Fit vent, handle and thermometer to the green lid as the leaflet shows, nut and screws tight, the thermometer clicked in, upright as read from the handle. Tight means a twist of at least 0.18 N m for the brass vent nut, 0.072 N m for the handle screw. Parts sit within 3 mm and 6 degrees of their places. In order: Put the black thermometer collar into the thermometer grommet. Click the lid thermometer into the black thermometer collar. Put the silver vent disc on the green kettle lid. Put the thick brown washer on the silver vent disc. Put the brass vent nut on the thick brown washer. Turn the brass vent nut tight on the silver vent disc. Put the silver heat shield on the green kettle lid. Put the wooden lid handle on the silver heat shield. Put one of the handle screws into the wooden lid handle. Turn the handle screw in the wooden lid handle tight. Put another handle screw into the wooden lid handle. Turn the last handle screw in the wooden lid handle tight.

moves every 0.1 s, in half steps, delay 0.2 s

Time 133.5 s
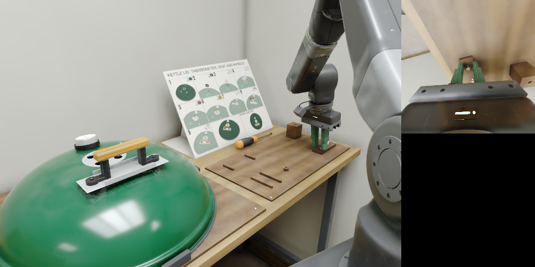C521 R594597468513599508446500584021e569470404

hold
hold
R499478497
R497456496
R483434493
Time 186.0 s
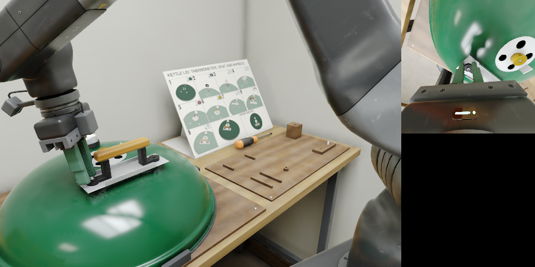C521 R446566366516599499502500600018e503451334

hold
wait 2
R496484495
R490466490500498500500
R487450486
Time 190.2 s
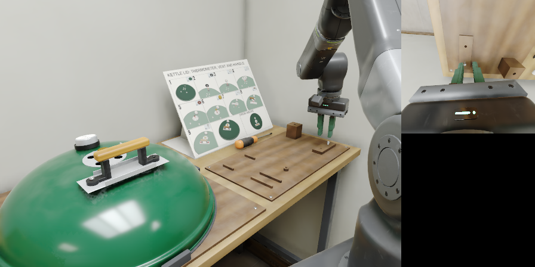C521 R603590476509599512422499562021e573470404

R501504498
hold
hold
hold
hold
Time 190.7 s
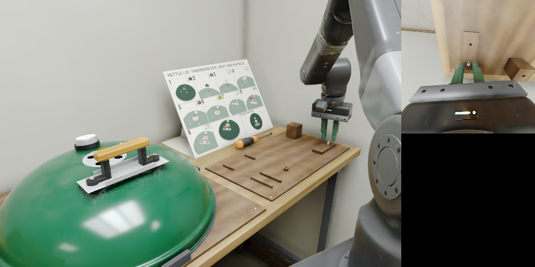C521 R604594476510599512421500561021e575472405

R497496496
R496496495
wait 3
R499506497
R499514497499500502500
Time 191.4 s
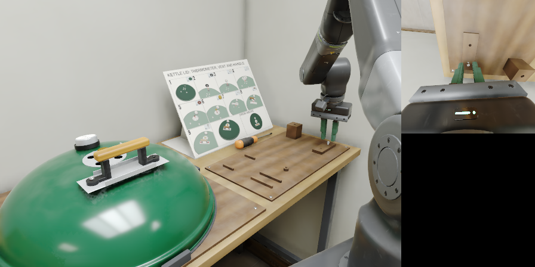C521 R604593476510599512421500561021e575472405

R499516497
R499514497
hold
hold
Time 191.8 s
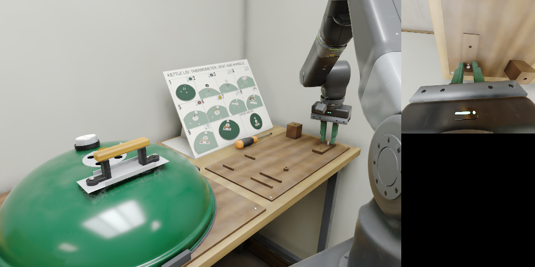C521 R604596476509599512421500561021e575474406

R498498499500500500479
hold
hold
hold
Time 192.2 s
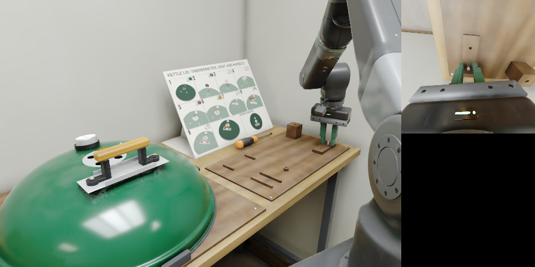C521 R604597476509599512421500561021e575474407

hold
hold
hold
hold
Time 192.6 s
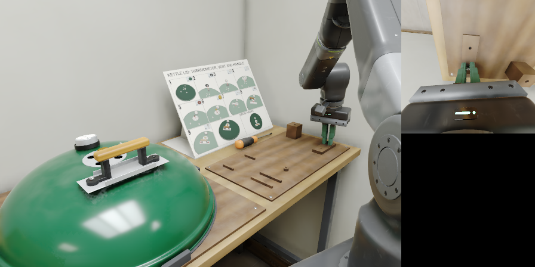C521 R604597476509599512421500561008e575475407

R501478498
R493460496500498500500
R462456486498484499500
R425460475496468500500
R400464462493458501500
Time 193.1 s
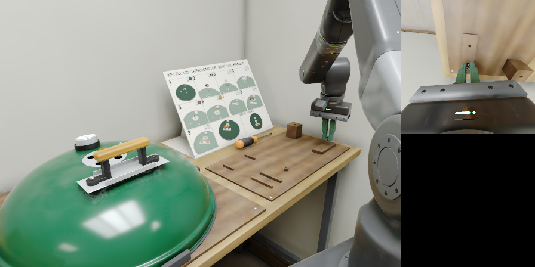C521 R602592476509599512419500559008e575472405

R388468450490450501500
R386470442490448501500
R387470436490446501500
R392470427490444501500
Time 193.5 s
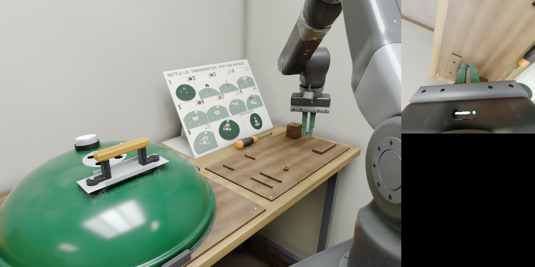C521 R580585467505600508404503528008e564463398

R397470421492444502500
R403470415492444502500
R408472409490442501500
R413474405490440501500
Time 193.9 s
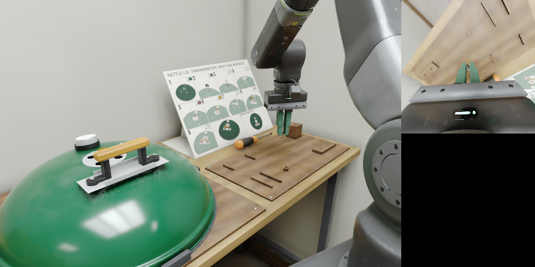C521 R556578451502600504401503486008e553454387

R418474403491440504500
R422474410493438505500
R422476417494436503500
R425478425495436504500
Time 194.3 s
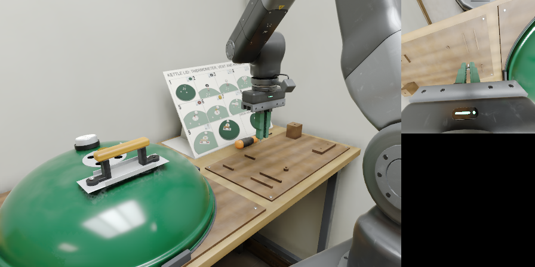C521 R537573430500600498418499443008e545445372

R426478430496436507500
R428476436498436508500
R427478442498438508500
R426478444500438509500
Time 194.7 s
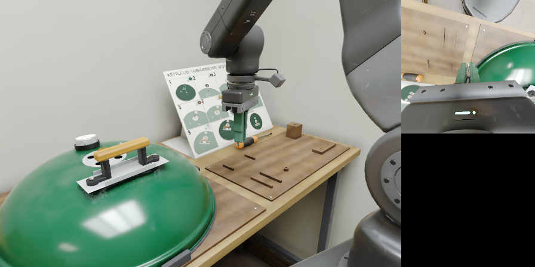C521 R520568414499600495455495411008e540440360

R425478445499436511500
R425476445500436512500
R428476445500438512500
R430476441501438510500
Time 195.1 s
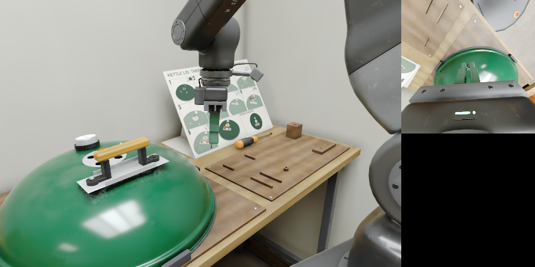C521 R503563402495600493503493400008e538438351

R433478439501438510500
R441480441500442512500
R453484449501452510500
R469500465501468507500
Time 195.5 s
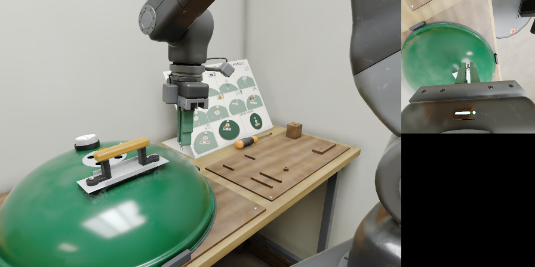C521 R488558389492599491549497413008e536436343

R484516480500482504500
R496516491
hold
hold
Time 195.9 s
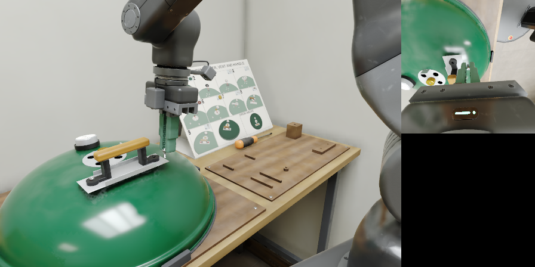C521 R481559382489599490567500426008e534436340

R502498501
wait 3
R504500502
hold
hold
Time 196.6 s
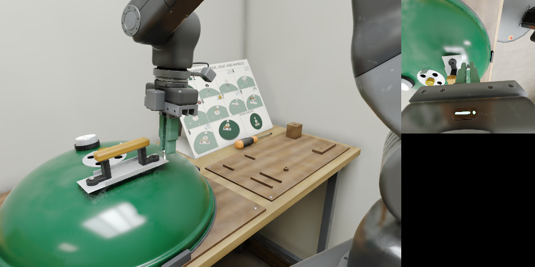C521 R481559382489599490567500426008e534436340

hold
R492500511
R480500523501500498500
R473502533
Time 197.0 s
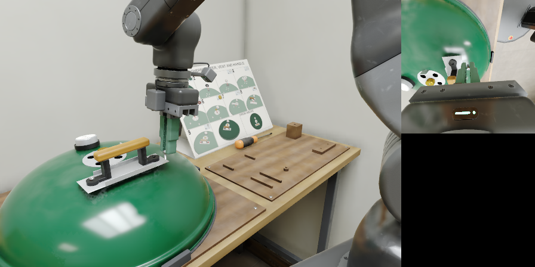C521 R481559383489599490567500426008e534436340

R471502537503500499500
R479508525
R490512510
R499514502
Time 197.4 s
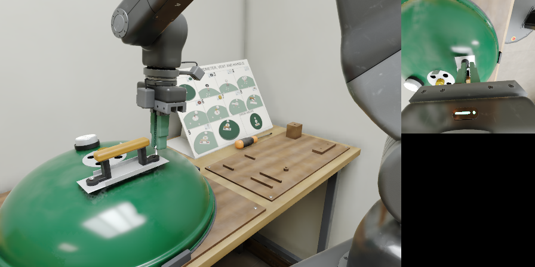C521 R475560390490599491567500426008e528439344

R503512499
R503508499
hold
hold
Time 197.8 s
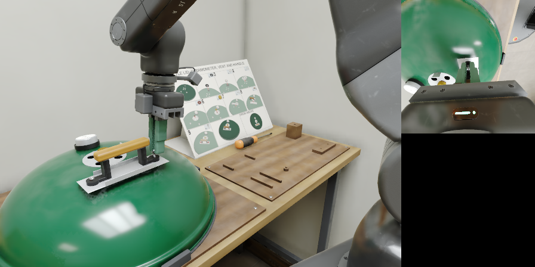C521 R475563391490599491567500426008e526441346

hold
R503504499
R503510499500506500500
R502506496499542502500
R505498496498582504500
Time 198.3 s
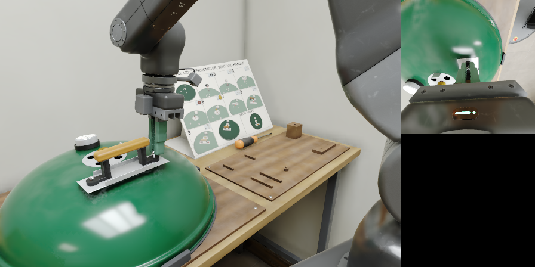C521 R475564391490599491567500426008e525441347

R503496495500600504500
R503496495499596502510
R501496498500558500506
R500496500500520500500
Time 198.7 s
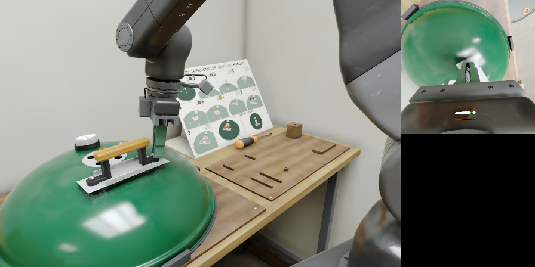C521 R475565390485599497521500402008e527440344

hold
hold
hold
R503500499500492500500
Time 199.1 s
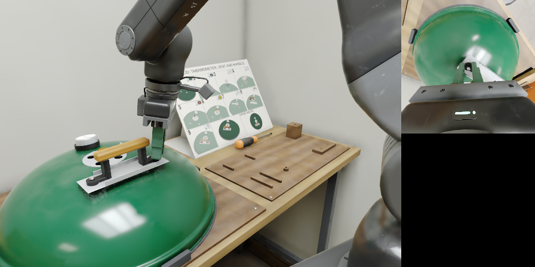C521 R475565389485599501495500400018e528439343

R502500501500456500500
R501498503500418500500
R500500504497400501500
R499500506497396501500
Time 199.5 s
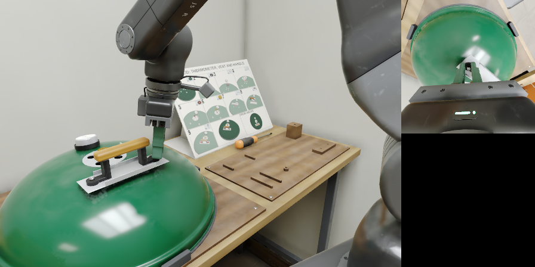C521 R475565390485599499510500400014e527439344

R497498505500396500500
R498498504502398501500
R497498501500398500500
R497500501500404500486
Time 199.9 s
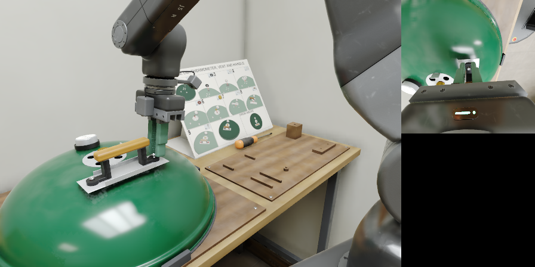C521 R474565391490599488577499436014e524442348

R498500499499440502500
R501498498499488502500
R505498498500542500500
R508498498500584500500
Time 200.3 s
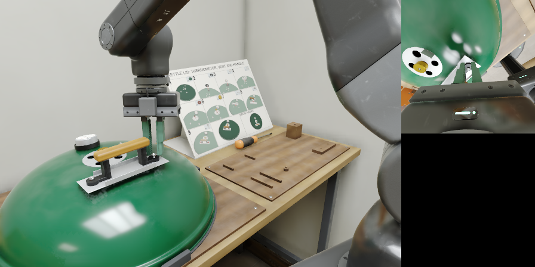C521 R473565391499599484600500495014e520444350

R506498497500600500500
R507498495501602498500
R506498494501602498500
R506498494500602500500
